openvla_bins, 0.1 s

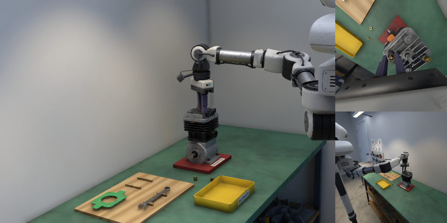R 139 -10 1760, 5 97 25, -37 -21 90, 20. Base. Camera 680, -6 -97 -25

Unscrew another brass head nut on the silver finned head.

128 128 128 130 171 139 46 128 128 128
